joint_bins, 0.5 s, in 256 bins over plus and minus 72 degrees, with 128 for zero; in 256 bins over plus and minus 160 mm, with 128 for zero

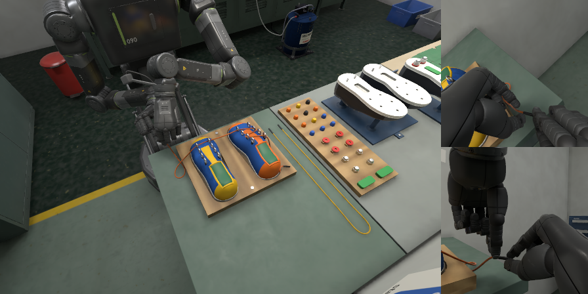R joints -1 7 -50 117 -90 -75 107, 412 -87 51, 89 -5 -45, 32 -64 70, 0, tips 15 37 125, 17 52 126, 6 44 65, -10 42 58, -22 41 53. L joints 56 11 -61 112 26 -94 59, 440 -67 65, -2 -14 -99, -96 28 -2, 3, tips 15 -34 124, 16 -60 126, 6 -44 74, -10 -41 66, -22 -39 59. Torso joints 238. Base. Camera 931 -78 604, -56 23 -80, 43 90 -4

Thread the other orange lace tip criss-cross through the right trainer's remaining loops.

146 157 136 153 199 155 94 2 128 128 128 128 128 128 128 128 128 128 128 128 128 128 128 121 137 144 143 125 128 146 10 128 128 128 128 128 128 128 128 128 128 128 128 128 128 128 128 128 128 128
